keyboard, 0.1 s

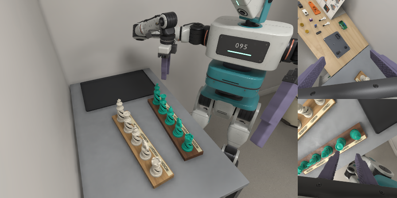R 76 462 787, 0 100 0, 32 0 95, 45. L 257 285 199, -42 82 -38, -91 -40 14, 128. Camera 1506, -1 62 79, 100 1 0

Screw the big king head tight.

-
